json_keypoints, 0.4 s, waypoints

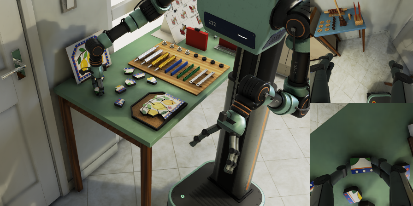R 330 -563 20, 0 0 -100, -32 -95 0, 46, tips 0 -32 146, 12 28 147, -12 33 147. L 470 248 299, 71 1 -70, -6 -100 -8, 126, tips 0 75 145, 12 -74 147, -12 -74 147. Base. Camera 1134 708 1130, -53 -57 -63, -74 67 2
{"right": {"points": [329.9, -562.6, 139.5, 340.0, -531.5, 19.4, 319.1, -593.9, 19.6], "thumb": [0.0, -32.2, 145.8], "index": [11.5, 28.4, 147.0], "middle": [-11.5, 33.0, 146.9]}, "left": {"points": [385.0, 247.5, 382.8, 465.8, 175.8, 293.1, 475.1, 321.2, 304.2], "thumb": [0.0, 75.1, 145.4], "index": [11.5, -74.1, 146.5], "middle": [-11.5, -74.1, 146.5]}, "base": [0.0, 0.0, 0.000]}

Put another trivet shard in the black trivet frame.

{"right": {"points": [328.5, -560.0, 157.6, 335.9, -536.9, 37.5, 320.4, -583.3, 37.7], "thumb": [0.0, -19.2, 142.8], "index": [11.5, 19.4, 144.5], "middle": [-11.5, 22.6, 144.6]}, "left": {"points": [384.7, 247.7, 382.8, 465.7, 175.9, 293.2, 474.9, 321.3, 304.2]}}
